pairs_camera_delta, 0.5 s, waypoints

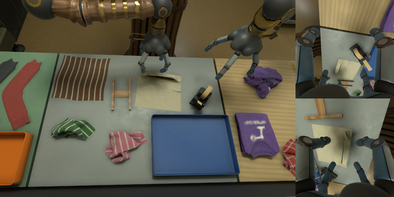R 29 -183 817, -7 56 83, 69 -57 44, 114, tips 0 -72 179, 60 0 179, 0 62 179, -61 0 179. L 379 -179 739, -7 37 93, 82 55 -16, 195, tips 0 110 179, 110 0 179, 0 -110 179, -110 0 179. Base. Camera 800, 7 -37 -93

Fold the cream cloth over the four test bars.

R: position x=+19 y=+1 z=+7 rotation rx=-2.2 ry=+0.1 rz=-0.1 grip=-41 thumb thumb_x=+0 thumb_y=+24 thumb_z=+0 index index_x=-17 index_y=+0 index_z=+0 middle middle_x=+0 middle_y=-18 middle_z=+0 ring ring_x=+17 ring_y=+0 ring_z=+0 | L: position x=+0 y=+0 z=+0 thumb thumb_x=+0 thumb_y=+0 thumb_z=+0 index index_x=+0 index_y=+0 index_z=+0 middle middle_x=+0 middle_y=+0 middle_z=+0 ring ring_x=+0 ring_y=+0 ring_z=-1 | base forward=+0 left=+0 turn_left=+0.0
